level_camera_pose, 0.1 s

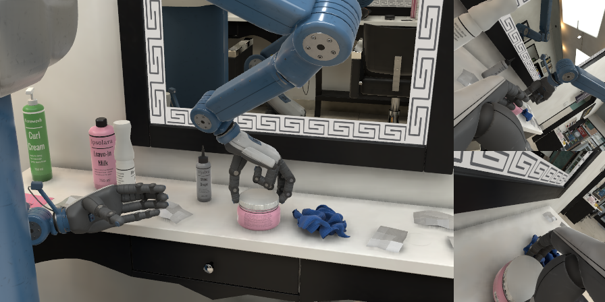R 76 667 1432, 0 100 0, 100 0 9, 98, tips 21 8 177, 33 126 178, 8 128 178, -14 61 80, -31 60 72. L -219 628 1295, 85 -13 -51, -51 6 -86, 136, tips 21 16 175, 30 -148 177, 5 -149 178, -18 -150 173, -39 -144 147. Camera 746, 0 35 94, 100 1 0
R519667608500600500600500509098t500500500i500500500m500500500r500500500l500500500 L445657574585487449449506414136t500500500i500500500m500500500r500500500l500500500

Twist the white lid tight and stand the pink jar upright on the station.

R519667608500600500600500509062t502519499i499490500m501491500l501500500 Lt500501500l499497498
